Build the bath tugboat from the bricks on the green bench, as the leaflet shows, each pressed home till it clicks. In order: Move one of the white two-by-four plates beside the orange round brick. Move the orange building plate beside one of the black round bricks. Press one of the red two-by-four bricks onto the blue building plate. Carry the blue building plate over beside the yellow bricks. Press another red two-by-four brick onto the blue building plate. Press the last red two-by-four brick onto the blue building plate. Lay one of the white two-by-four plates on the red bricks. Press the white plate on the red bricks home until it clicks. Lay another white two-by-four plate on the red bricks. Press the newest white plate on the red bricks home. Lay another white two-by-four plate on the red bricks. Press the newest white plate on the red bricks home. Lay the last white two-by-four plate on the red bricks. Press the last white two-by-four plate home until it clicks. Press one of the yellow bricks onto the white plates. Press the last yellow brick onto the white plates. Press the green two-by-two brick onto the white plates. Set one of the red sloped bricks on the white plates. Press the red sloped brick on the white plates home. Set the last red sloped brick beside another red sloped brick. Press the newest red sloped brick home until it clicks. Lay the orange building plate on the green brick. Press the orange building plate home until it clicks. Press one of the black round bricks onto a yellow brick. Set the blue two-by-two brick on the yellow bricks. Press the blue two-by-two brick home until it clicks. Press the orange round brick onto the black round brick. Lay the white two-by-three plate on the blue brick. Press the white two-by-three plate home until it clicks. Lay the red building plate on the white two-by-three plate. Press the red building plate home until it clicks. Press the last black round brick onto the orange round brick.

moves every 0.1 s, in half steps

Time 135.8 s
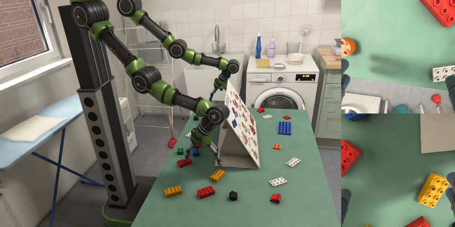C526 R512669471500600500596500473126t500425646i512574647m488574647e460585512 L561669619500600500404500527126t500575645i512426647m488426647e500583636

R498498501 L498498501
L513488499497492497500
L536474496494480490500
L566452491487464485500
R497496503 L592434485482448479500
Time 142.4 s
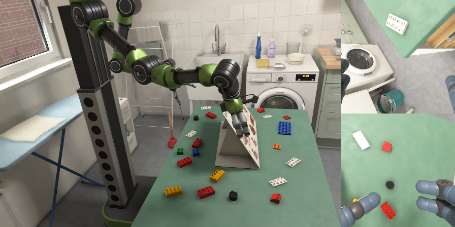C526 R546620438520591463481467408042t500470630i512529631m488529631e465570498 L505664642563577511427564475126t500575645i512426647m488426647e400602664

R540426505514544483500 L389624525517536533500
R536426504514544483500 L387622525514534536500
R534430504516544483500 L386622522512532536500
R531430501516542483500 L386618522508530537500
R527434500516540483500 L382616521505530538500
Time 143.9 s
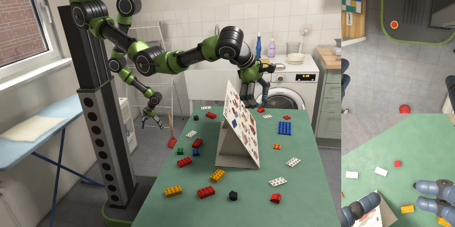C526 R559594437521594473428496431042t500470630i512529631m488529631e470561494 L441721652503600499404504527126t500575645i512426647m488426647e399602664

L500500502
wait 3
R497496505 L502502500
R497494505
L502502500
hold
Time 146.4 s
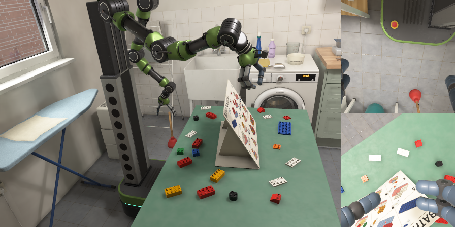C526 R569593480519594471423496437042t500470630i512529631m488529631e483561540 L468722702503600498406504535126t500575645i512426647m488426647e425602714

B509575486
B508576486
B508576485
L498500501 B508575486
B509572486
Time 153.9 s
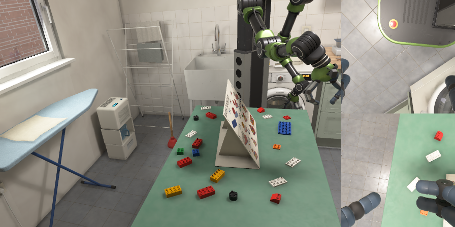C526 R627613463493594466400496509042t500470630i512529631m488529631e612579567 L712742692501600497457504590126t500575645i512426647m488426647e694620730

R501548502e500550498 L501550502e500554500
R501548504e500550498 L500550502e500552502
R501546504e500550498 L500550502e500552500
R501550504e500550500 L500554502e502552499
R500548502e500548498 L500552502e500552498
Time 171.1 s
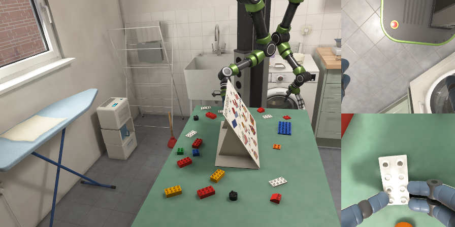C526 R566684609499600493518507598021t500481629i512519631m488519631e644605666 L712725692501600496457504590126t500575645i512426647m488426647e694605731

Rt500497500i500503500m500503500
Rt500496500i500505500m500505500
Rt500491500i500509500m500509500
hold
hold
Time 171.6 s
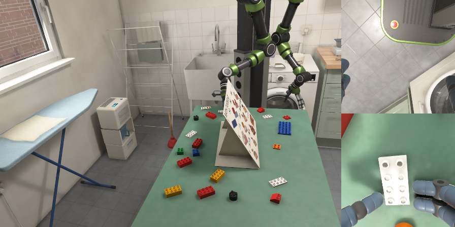C526 R566684609499600493518507598037t500472629i512527631m488527631e644605666 L712725692501600496457504590126t500575645i512426647m488426647e694605731

hold
hold
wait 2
R500496500
R500492500
R500484500
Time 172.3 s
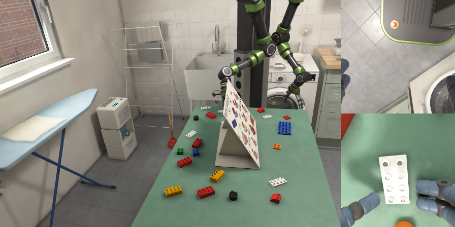C526 R566683609499600493518507598041t500470629i512529631m488529631e644605666 L712725692501600496457504590126t500575645i512426647m488426647e694605731

R500474500
R506452501500494502500
R520424503500482502500
R540398497501462504500
R561380486501440504500
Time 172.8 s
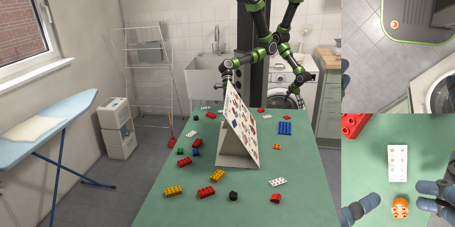C526 R570669608498600493505507600041t500470629i512529631m488529631e647603669 L712725692501600496457504590126t500575645i512426647m488426647e694605731

R572378472503420505500
R578386459503408505500
R572402449503402505500
R565418441501400504500
R560430436501398504500
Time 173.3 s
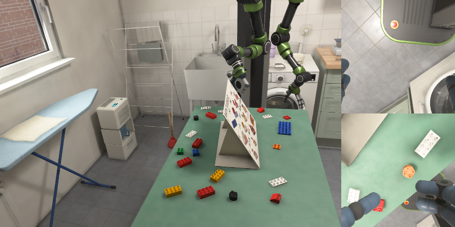C526 R585647599497600493442504581041t500470629i512529631m488529631e640604676 L712725692501600496457504590126t500575645i512426647m488426647e694605731

R557440433503398505500
R556446429496400509500
R555450425483404512500
R554454420468410515500
R553458416455414516500
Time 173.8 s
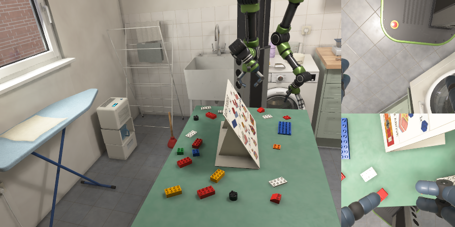C526 R596636584495598481403500524041t500470629i512529631m488529631e622610671 L712724692501600496457504590126t500575645i512426647m488426647e694605731

R551466415448416519500 L500500502
R547474415447418522500
R540482417451418532500
R533488423455420541500
R529494431462422548500
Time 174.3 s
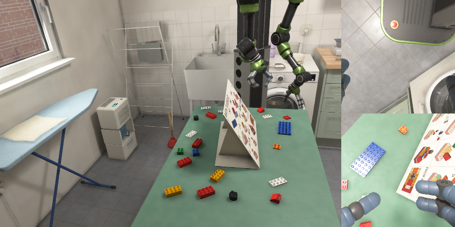C526 R605632566498584446408477468041t500470629i512529631m488529631e616611667 L712724692501600496457504590126t500575645i512426647m488426647e694605731

R525498438467424554500
R521500445472426559500
R517502453477428564500
R514502456480428567500
R512504460485428571500
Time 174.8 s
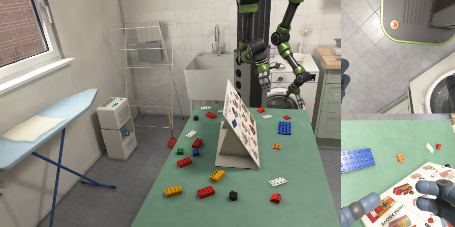C526 R609632554497571429455436438041t500470629i512529631m488529631e612612663 L712725692501600496457504590126t500575645i512426647m488426647e694605731

R510504459490428569500
R509506461496428571500
R509506461500428570500
R510508459504428569500
R508510457511428566500
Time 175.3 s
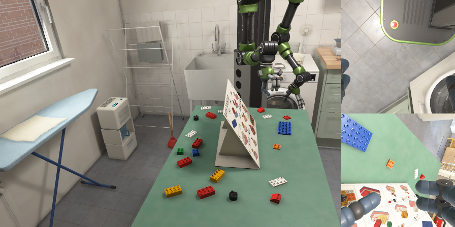C526 R611633545501568427527430434041t500470629i512529631m488529631e610613656 L712725692501600496457504590126t500575645i512426647m488426647e694605731

R507510454517428566500
R506514450526428564500
R507516446535430560500
R506522440547432554500
R505526435554434548500
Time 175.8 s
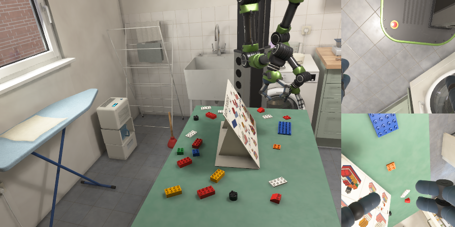C526 R613638532501587450585473455041t500470629i512529631m488529631e613611633 L712725692501600496457504590126t500575645i512426647m488426647e694605731

R503532429565436540500
R500540424573440532500
R496546423568438524500
R493552426553432519500
R489558436534420514500
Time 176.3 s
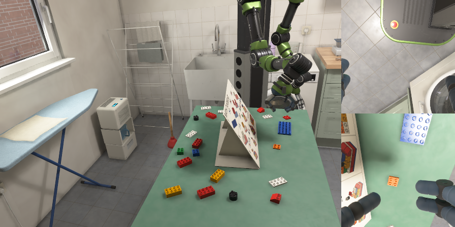C526 R612647518497599490600502491041t500470629i512529631m488529631e617603609 L712725692501600497457504590126t500575645i512426647m488426647e694605731

R485562443518410510500
R481566448508402508500
R481572450503400505500
R476580453501398504500
R473588457499400504500
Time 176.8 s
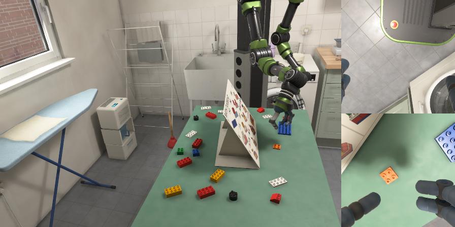C526 R608662507496600496581505558041t500470629i512529631m488529631e615601605 L712724692501600496457504590126t500575645i512426647m488426647e694605731

R471590464499406504500
R475588476497422503500
R482568488498444501500
R491540496
R498516501496488499500
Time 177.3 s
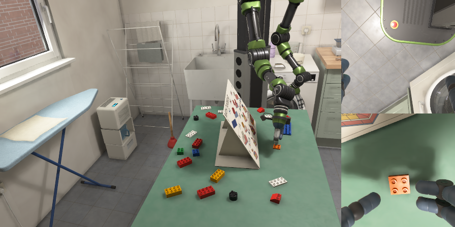C526 R604677502496600495547506588041t500470629i512529631m488529631e612601604 L712724692501600497457504590126t500575645i512426647m488426647e694605731

hold
hold
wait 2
R500498502
hold
R501496504
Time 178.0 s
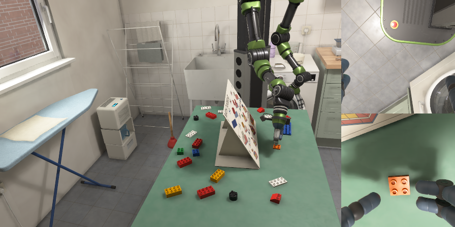C526 R604677502496600494547507588041t500470629i512529631m488529631e611602605 L712724692501600497457504590126t500575645i512426647m488426647e694605731

hold
hold
hold
hold
R501518502
R501536504500498498500
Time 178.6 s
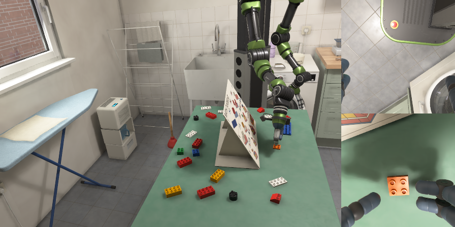C526 R604679503497600494547507588041t500470629i512529631m488529631e611602605 L712724692501600496457504590126t500575645i512426647m488426647e694605731

R501542504
R499532504
hold
hold
R501500502
hold
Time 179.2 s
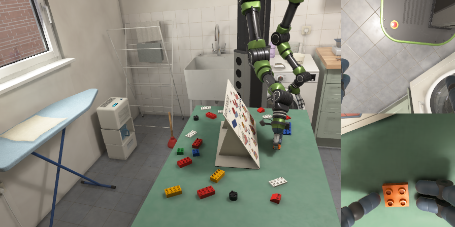C526 R604684503497600494546507589041t500470629i512529631m488529631e611601603 L712724692501600496457504590126t500575645i512426647m488426647e694605731

hold
hold
Rt500508500i500492500m500492500
Rt500512500i500488500m500488500
Rt500512500i500488500m500488500
Rt500501500i500499500m500499500
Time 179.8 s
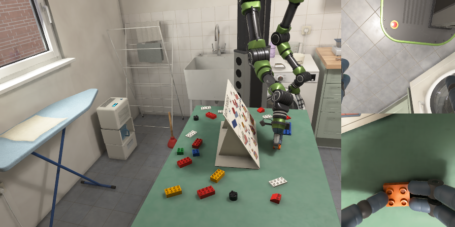C526 R604684503497600494546507589021t500481629i512519631m488519631e611601603 L712724692501600497457504590126t500575645i512426647m488426647e694605731

Rt500501499i500499499m500499499
Rt500501498
Rt500505499i500496499m500496499
R500498502t500504499
R500494502
R500490502
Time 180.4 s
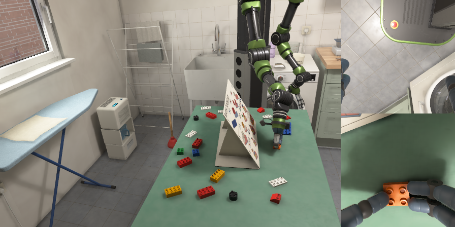C526 R604684503497600494546507589021t500481629i512519630m488519630e611601603 L712725692501600496457504590126t500575645i512426647m488426647e694605731

R499474504
R498450508500502502500
R495420519500506502500t500504498
R489394537500510502500
R481376555500512500500
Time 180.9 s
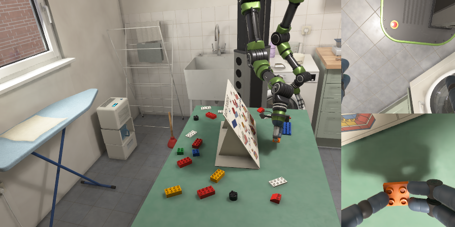C526 R603673505496600494548507587021t500481629i512519631m488519631e611604609 L712724692501600497457504590126t500575645i512426647m488426647e694605731

R473368570502512500500
R467368577502514500500
R460370581502516500500
R453374584502518500500
R447376584502518500500
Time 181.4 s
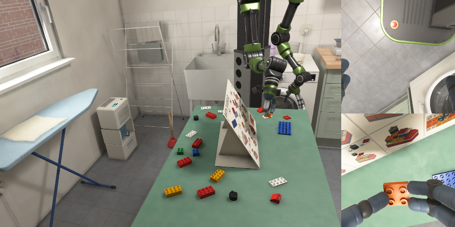C526 R595643522496600494558508581021t500481629i512519631m488519631e609609624 L712725692501600497457504590126t500575645i512426647m488426647e694605731

R441378585502520500500
R435382585502520500500
R428388586502522500500
R420394586502520500500
R410402586502522500500
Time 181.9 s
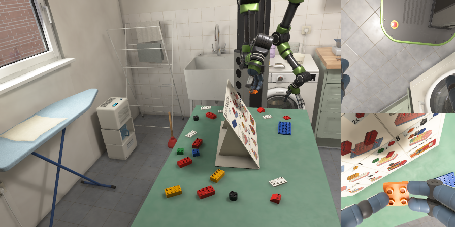C526 R583621538495600494568508573021t500481629i512519631m488519631e607610628 L712725692501600496457504590126t500575645i512426647m488426647e694605731

R400410585502522500500
R389428585502522500500
R379446584502522500500
R372476581502522500500
R367506575502522500500
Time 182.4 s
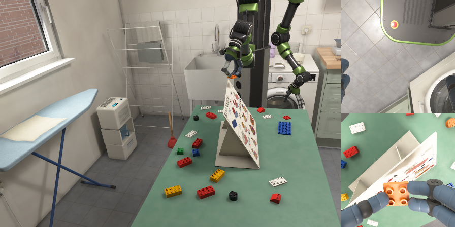C526 R560607555495600496579507561021t500481629i512519631m488519631e601610628 L712724692501600496457504590126t500575645i512426647m488426647e694605731

R371540568502520500500
R377568559501520502500
R390590550500520502500
R402608542500520502500
R413622537500518502500
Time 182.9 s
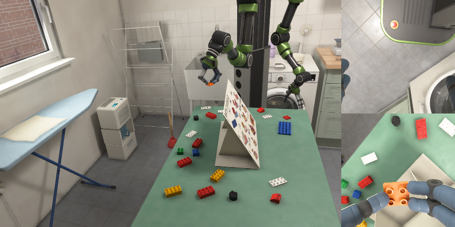C526 R534621567495600497587506549021t500481629i512519631m488519631e598611635 L712724692501600496457504590126t500575645i512426647m488426647e694605731

R425632531500518502500
R434640527500516502500
R441642525499516504500
R449646523499514504500
R456648520499512504500
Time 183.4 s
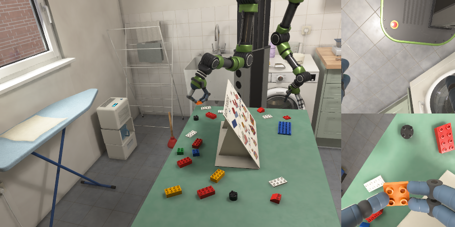C526 R519650573494600498592506538021t500481629i512519631m488519631e600612640 L712724692501600496457504590126t500575645i512426647m488426647e694605731

R465648518500510502500
R472644516500510502500
R481628512
R490604508
R497570503498502501500
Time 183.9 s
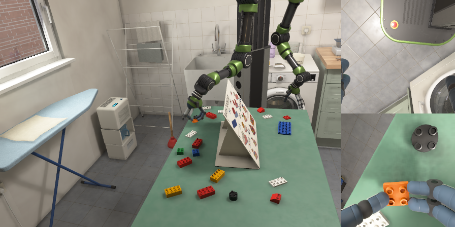C526 R513679576494600498594506532021t500481629i512519631m488519631e598611639 L712724692501600496457504590126t500575645i512426647m488426647e694605731

R500536500
R502512500
hold
hold
hold
